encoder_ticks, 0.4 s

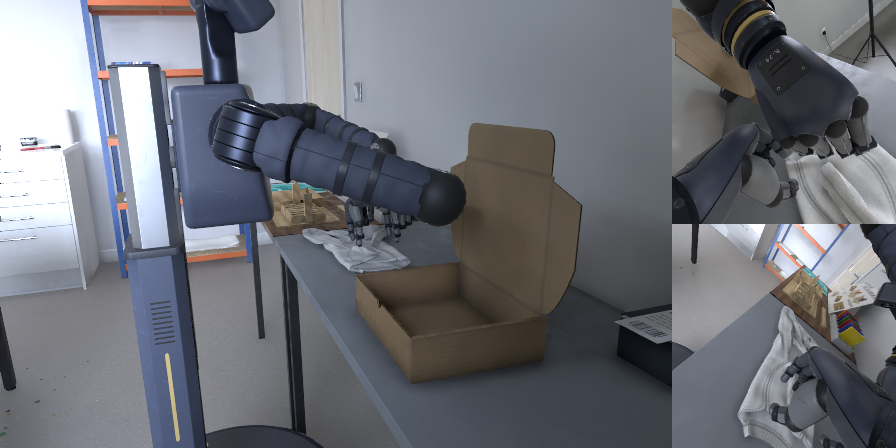R joints 70 28 -87 121 69 -56 4, 348 56 73, 0 1 -100, 2 100 1, 20, tips 15 22 124, 15 71 125, 7 43 74, -10 40 66, -21 39 59. L joints 89 41 -105 108 104 -42 -34, 445 54 72, 0 0 -100, 1 100 0, 20, tips 15 -23 124, 15 -71 126, 7 -44 74, -10 -41 65, -21 -39 60. Torso joints 638. Base. Camera -38 -1119 433, 27 93 -25, 96 -28 -4
2839,2363,1061,3423,2834,1407,2088,20,15,22,124,15,71,125,7,43,74,-10,40,66,-21,39,59,3062,2516,851,3282,3233,1567,1666,20,15,-23,124,15,-71,126,7,-44,74,-10,-41,65,-21,-39,60,638,0,0,2048

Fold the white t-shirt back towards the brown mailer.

2829,2361,1050,3413,2825,1412,2076,20,16,23,124,15,71,125,7,43,74,-10,40,66,-21,39,59,3047,2513,848,3274,3224,1576,1660,20,15,-23,124,15,-71,126,7,-44,74,-10,-41,66,-21,-39,60,637,0,0,2048
